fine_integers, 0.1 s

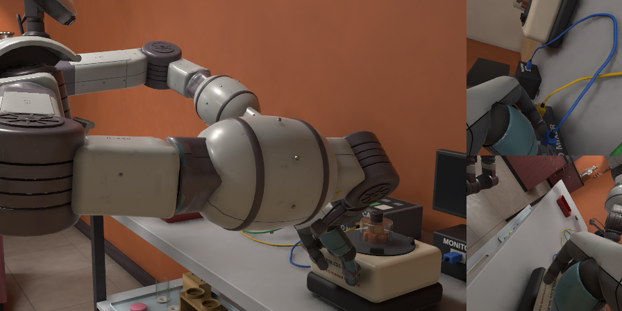R 460 -615 88, 43 2 -90, 2 100 3, 30, tips 22 23 153, 22 93 155, 9 54 93. L 759 -316 63, 62 -8 -78, 3 100 -7, 5, tips 22 -40 153, 24 -75 154, 9 -55 79. Base. Camera -203 -1279 462, 55 81 -19, 83 -56 0
45997,-61544,8849,407,27012,386,3033,2160,2290,15277,2153,9311,15453,898,5415,9266,75880,-31598,6293,89,24730,-1024,482,2224,-4015,15257,2368,-7547,15413,906,-5527,7936,0,0,0

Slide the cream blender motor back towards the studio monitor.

46091,-61559,8793,407,27018,388,3050,2172,2263,15279,2157,9255,15449,896,5415,9201,76724,-31498,5993,57,24712,-997,0,2725,-8715,12902,3327,-3195,13038,905,-5549,7949,-9,6,0
